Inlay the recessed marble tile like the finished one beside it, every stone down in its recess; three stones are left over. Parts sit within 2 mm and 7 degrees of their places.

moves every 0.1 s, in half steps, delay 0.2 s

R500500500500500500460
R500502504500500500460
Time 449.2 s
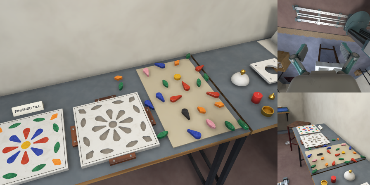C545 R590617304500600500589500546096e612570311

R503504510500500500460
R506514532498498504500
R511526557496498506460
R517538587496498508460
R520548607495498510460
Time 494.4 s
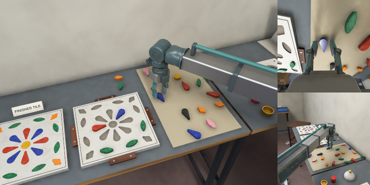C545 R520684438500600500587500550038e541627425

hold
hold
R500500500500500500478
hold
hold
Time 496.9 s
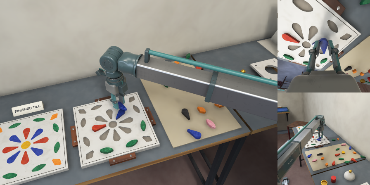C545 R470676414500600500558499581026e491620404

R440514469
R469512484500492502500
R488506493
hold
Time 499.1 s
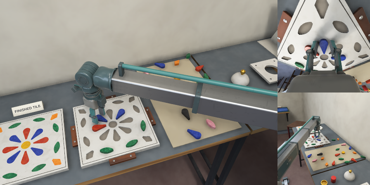C545 R454684406500600500546500589038e478627399

R500486500
R500476500
R504470506
R513470515
R532474540
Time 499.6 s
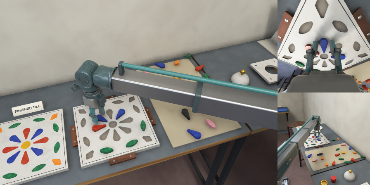C545 R454681406500600500546500589038e478624399

R554480565
R575488590500498500500
R588492605
R595496613
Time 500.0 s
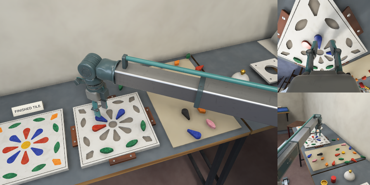C545 R460677414500600500546500589038e485621407

R597498615
R597500617500498500500
R597500617
R597500617
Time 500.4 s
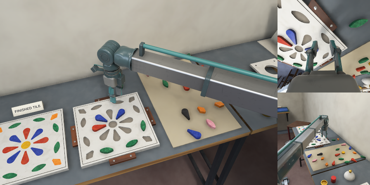C545 R476676433500600500545500589038e501620424

R597500615
R597500615502498500500
R595500615
R595502617
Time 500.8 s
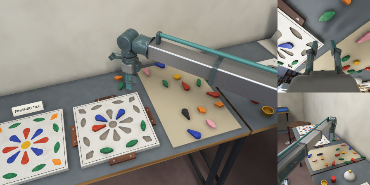C545 R493676453500600499545501589038e516620442

R595504617
R597506617500498500500
R595508613
R588510605
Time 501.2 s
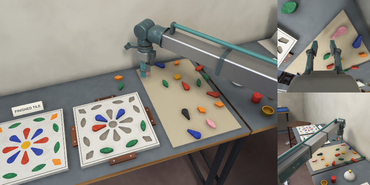C545 R509677473500600500544500590038e530621459

R578512592
R556512567
R535510542
R515508519
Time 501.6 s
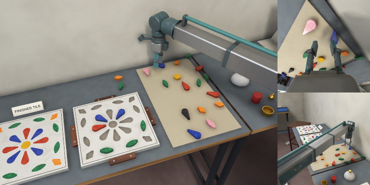C545 R524678490500600500543501590038e542622474

hold
hold
hold
R500512498500498500500
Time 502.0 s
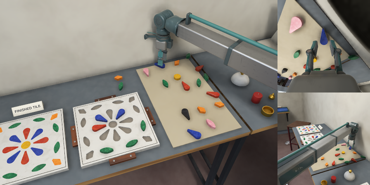C545 R527679494500600500543500590038e544623476

R498524500500496500500
R498530500
R498526500
R500516500
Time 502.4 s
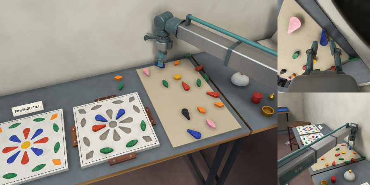C545 R527683494500600500542500591038e544626476

hold
hold
hold
R500500500500500500479
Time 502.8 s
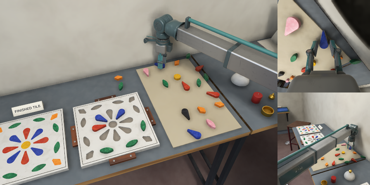C545 R527685494500600500542500591038e544628476

hold
hold
hold
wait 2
R500498500
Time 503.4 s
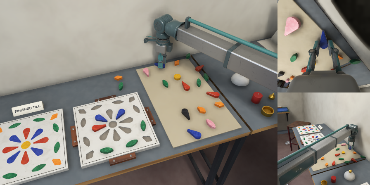C545 R527685494500600500542500591026e544628476

R500484500
R500468498
R498458492
R493458480
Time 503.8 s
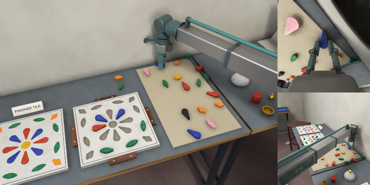C545 R527683494500600500542500591026e544626476

R481464453
R469472424500502500500
R458480394
R449490375
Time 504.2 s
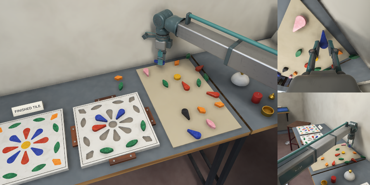C545 R525677489500600500542500591026e542620470

R446496367500502500500
R444498363
R444500363498502500500
R444500361498502500500
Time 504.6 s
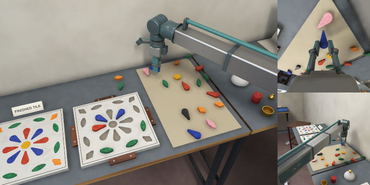C545 R516675469500600500543500590026e535619450

R444500361
R444500361500502500500
R444500363
R444500363500502500500
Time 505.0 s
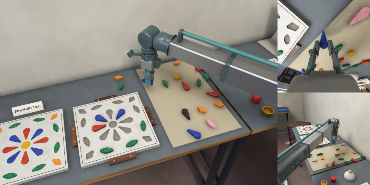C545 R507675445500600500544500590026e527619429

R444502363498502500500
R446502363
R446506363498502500500
R446510365
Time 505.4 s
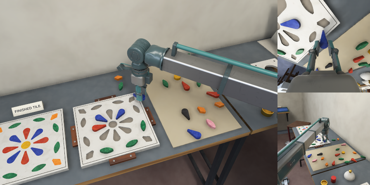C545 R497675421500600500545500589026e519619408

R448512373500502502500
R455514390500502502500
R467514422
R479514451
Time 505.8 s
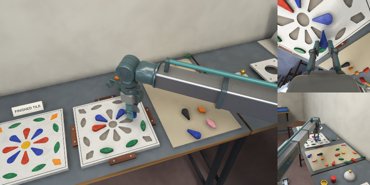C545 R488676398500600500546500589026e511621388

hold
hold
R500500498
hold
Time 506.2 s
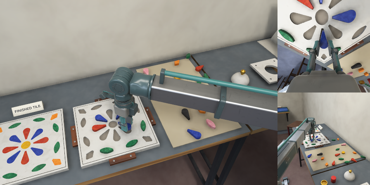C545 R485679390500600500546500589026e509623383

hold
R500510500
R500518500
R498522500
R500520500
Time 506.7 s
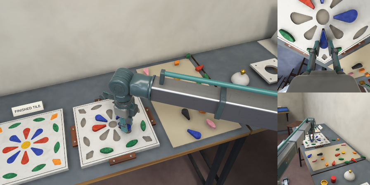C545 R485680390500600500546500589026e509624383

R500516500
R500514500
hold
hold
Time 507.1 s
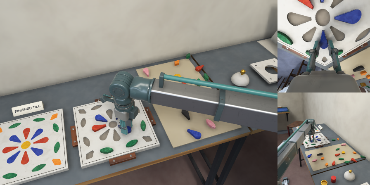C545 R485683390500600500546500589026e509627383

hold
R500502500500500500512
hold
hold
R500500500
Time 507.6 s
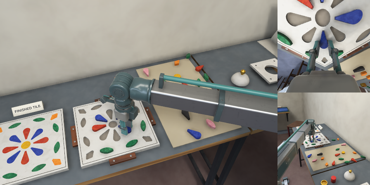C545 R485683390500600500546500589028e509627383

hold
hold
R500494500
R500482500
R504472502
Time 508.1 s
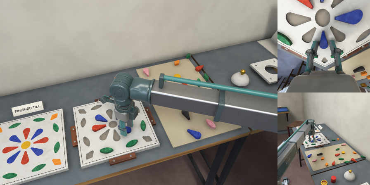C545 R485683390500600500546500589038e509627383

R510468505
R531472514
R558478527500498500500
R589484541
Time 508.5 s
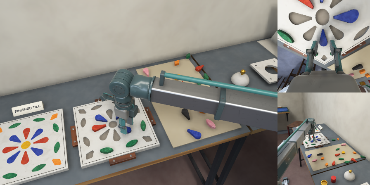C545 R487679391500600500546500589038e511623384

R611488554500496500500
R626494559
R630498562500496500500
R632500562
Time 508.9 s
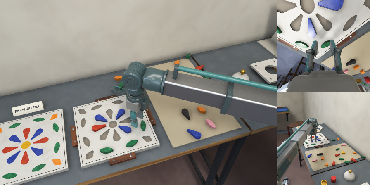C545 R501676398499600500545500589038e527621390

R632500562500496498500
R632500562500496498500
R632500562
R632502562502496500500
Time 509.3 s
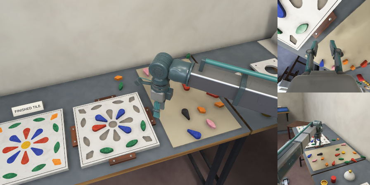C545 R526676410499600500543501590038e549621399

R632502562
R632502562502496500500
R632502562500496498500
R632504562500496498500
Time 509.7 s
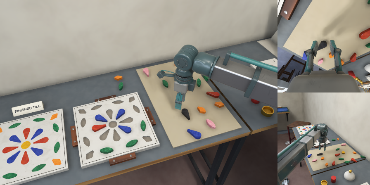C545 R546676419499600500541500591038e570621407

R632506562500496498500
R626508559
R615510553
R591512543502498500500
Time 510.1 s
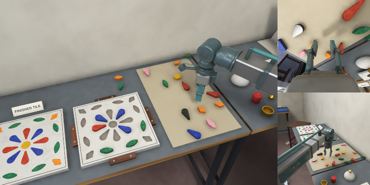C545 R571677432499600500539501592038e590622415

R560512529
R533510516500498498500
hold
hold
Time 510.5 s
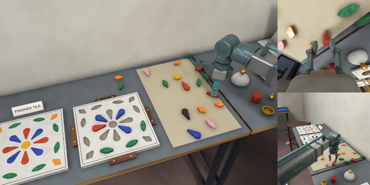C545 R583679437499600500538500593038e601624419

hold
hold
R498512500
R498524500
R498530500
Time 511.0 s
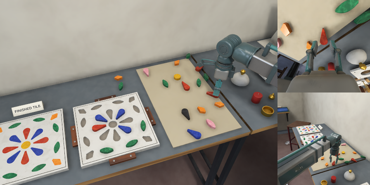C545 R584680438500600500537500593038e601624420

R500526500
R500518500
hold
R500502500
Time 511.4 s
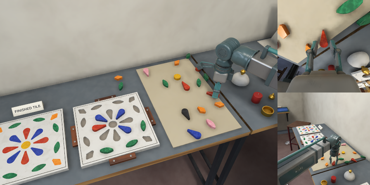C545 R584684438500600500537500593038e601628420

hold
hold
R500500500500500500479
hold
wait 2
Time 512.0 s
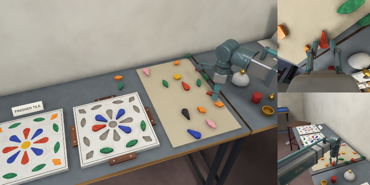C545 R584685438500600500537500593038e601628420

hold
hold
R500490500
R500476500
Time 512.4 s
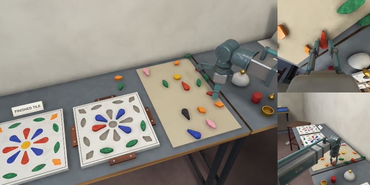C545 R584685438500600500537500593026e601628420

R496462498
R488458495500498500500
R465462488500494500500
R435468478500486500500
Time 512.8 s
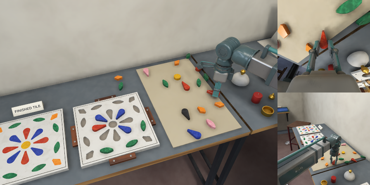C545 R583680438500600500537500593026e600624419

R402478466500480500500
R377486457500474500500
R361492452500472500500
R355496450500472502500
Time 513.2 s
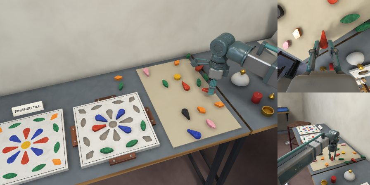C545 R572675434500600500530500596026e587620416

R353498449500472502500
R355500448498470502500
R355500448498470500500
R353500449498470500500
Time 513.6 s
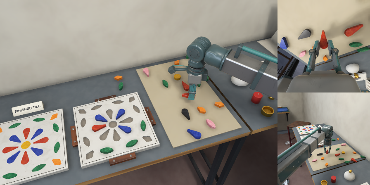C545 R547675425500600500513500599026e565620410

R353500449500470502500
R353502449500470502500
R355504448500470502500
R355508448500472500500
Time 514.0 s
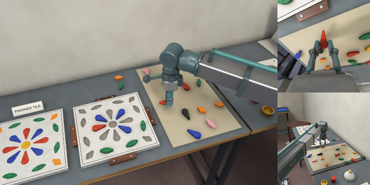C545 R522675416501600500495500600026e541619404

R361512452500472500500
R373514455500474502500
R400514466500480502500
R432514476500486502500
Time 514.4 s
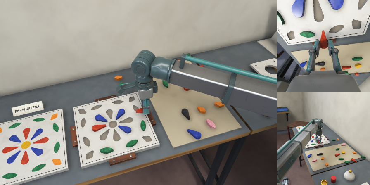C545 R498676407501600500478500598026e518621397

R463510488
hold
R496502498
hold
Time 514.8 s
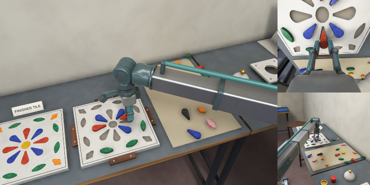C545 R486678403500600500470500595026e510623395

hold
hold
R500510500
R498518500
R498524500
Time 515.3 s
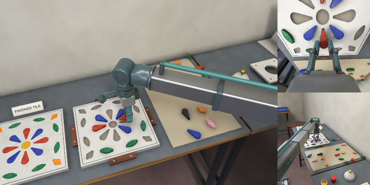C545 R486679403500600500470500595026e510623394

R500520500
R500516500
R500512500
R500508500
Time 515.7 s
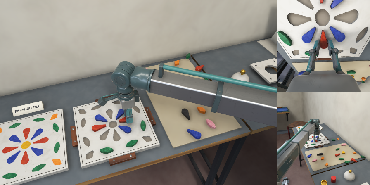C545 R486682403500600500470500595026e510626394

hold
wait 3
R500502500498500500515
hold
hold
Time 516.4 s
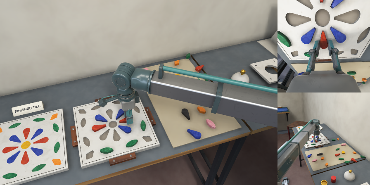C545 R486683403500600500470500595026e510627395

hold
hold
hold
R500492500
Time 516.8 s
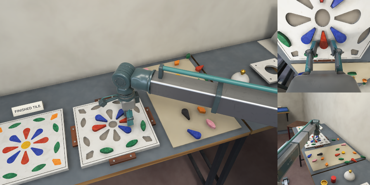C545 R486684403500600500470500595041e510627395

R500480500502500500500
R502470504
R506468508
R524472527
R545478551500498500500
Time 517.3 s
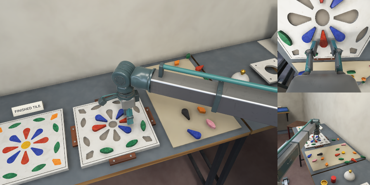C545 R486680403500600500470500595041e510624395

R569484578
R586490597500496500500
R594494607500496500500
R599498612500496500500
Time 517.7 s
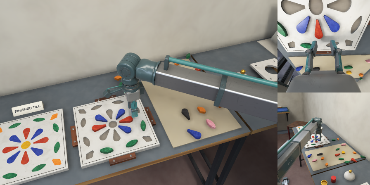C545 R494677413500600500469500595041e519621405

R601500614500496500500
R601500614500496500500
R601500614500496498500
R601502614500496498500
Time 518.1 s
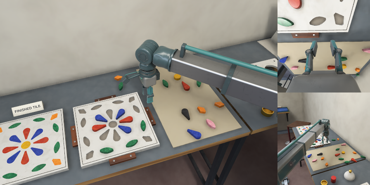C545 R511676432499600500467500594041e535621422

R601504614500496498500
R601508614502496500500
R597510609502496500500
R588512599502496500500
